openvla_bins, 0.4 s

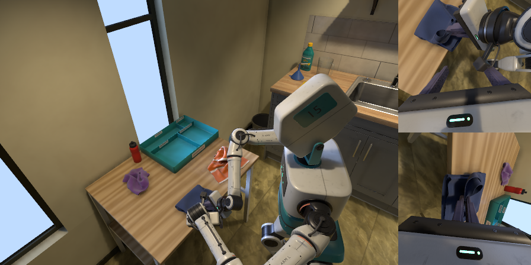R 29 385 1261, -48 30 82, -56 -83 -2, 6. L 44 424 1090, 19 50 84, 98 -10 -16, 102. Base. Camera 1132, -7 -78 -62

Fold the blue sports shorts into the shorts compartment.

128 128 128 128 128 128 10 128 128 128 128 128 128 200 128 128 128
